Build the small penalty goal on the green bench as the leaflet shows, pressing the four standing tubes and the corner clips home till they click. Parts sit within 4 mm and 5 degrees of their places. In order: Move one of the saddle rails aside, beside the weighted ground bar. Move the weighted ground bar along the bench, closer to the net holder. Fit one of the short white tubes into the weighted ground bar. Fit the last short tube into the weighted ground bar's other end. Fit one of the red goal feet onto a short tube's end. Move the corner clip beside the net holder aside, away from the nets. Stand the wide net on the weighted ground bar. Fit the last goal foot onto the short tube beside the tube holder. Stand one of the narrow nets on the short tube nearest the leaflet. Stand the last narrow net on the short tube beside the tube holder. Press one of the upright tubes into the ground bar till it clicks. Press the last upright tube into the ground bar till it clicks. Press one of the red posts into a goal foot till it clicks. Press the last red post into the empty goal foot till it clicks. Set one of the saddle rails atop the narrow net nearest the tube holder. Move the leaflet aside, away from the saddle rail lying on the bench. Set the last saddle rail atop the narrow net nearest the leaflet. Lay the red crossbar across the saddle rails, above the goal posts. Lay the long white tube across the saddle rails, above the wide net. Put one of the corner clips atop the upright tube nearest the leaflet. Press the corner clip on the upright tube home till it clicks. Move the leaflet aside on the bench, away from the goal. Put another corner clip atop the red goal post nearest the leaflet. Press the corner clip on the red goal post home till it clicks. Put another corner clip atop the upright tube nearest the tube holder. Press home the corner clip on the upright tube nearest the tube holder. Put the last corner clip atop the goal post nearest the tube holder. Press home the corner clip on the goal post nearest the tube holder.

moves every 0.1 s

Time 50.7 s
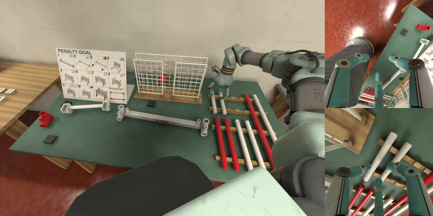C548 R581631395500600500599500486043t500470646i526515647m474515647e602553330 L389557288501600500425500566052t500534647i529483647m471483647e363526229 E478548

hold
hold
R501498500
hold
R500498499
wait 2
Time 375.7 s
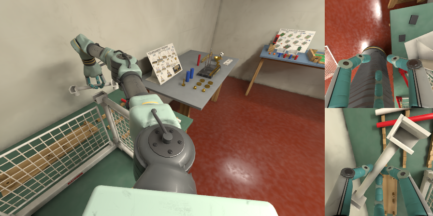C539 R409598423493598520532521408017t500476647i509507645m488507645e468549367 L399582155500600500403500524044t500530647i526485647m474485647e443533101 E415539

hold
hold
hold
hold
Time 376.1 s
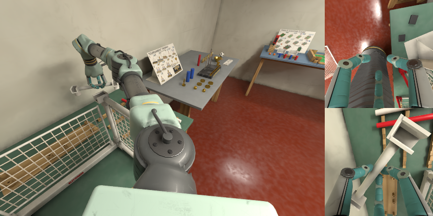C539 R409599423493598520531521407017t500476647i509507645m488507645e468549367 L399581155500600500403500524044t500530647i526485647m474485647e443533101 E415539

hold
L500500498
E513501
E540501
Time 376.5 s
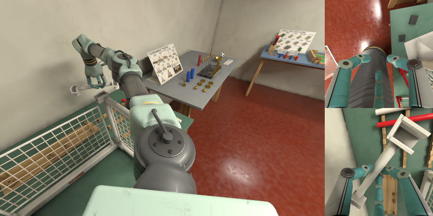C539 R410599423493598520531521407017t500476647i509507645m488507645e468549368 L399581156500600500403500524044t500530647i526485647m474485647e443533101 E415539

E575502
R502498499 E606502
E625503
E628503
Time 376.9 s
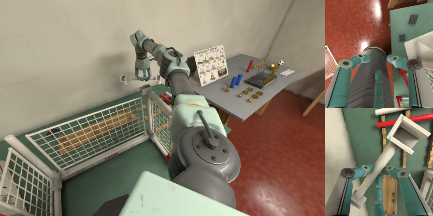C539 R488598444501598521495521402017t500476647i509507645m488507645e522549370 L379581199500600500419500559044t500530647i526485647m474485647e400533132 E437539

E615502
E585502
E550501
hold
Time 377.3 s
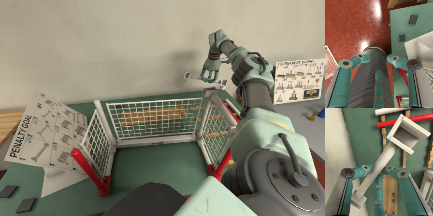C540 R575598431509598519456521413017t500476647i509507645m488507645e577549350 L378581250500600500449500586044t500530647i526485647m474485647e369533180 E460540

hold
hold
hold
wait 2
R492489493499496500500
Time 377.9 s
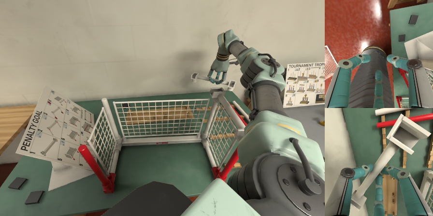C540 R581598429510598518454521414017t500476647i509507645m488507645e580549348 L378581253500600500452500587044t500530647i526485647m474485647e368533184 E462540

R483479486499490500500
R470469477498483500500
R460464469497478500500
R452464464497475500500
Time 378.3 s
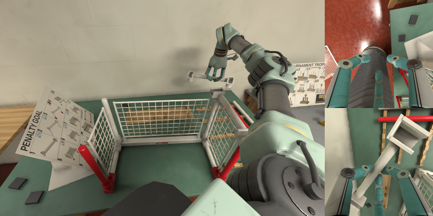C540 R574592424508598518466520408017t500476647i509507645m488507645e585546345 L378581253500600500452500587044t500530647i526485647m474485647e368533184 E462540

R446467461497474500500
R444473459497473500500
R442477458497473500500
R441480457498473501500
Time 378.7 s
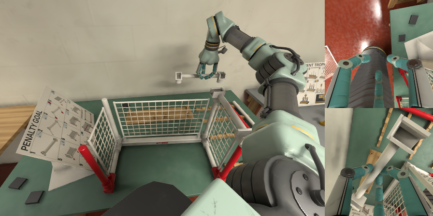C540 R553580409502599516501516401017t500476647i509507645m488507645e588543343 L378581254500600500452500587044t500530647i526485647m474485647e368533184 E462540

R440481456498474501500
R440481456498474501500
R440481457498473501500
R441481457498473501500
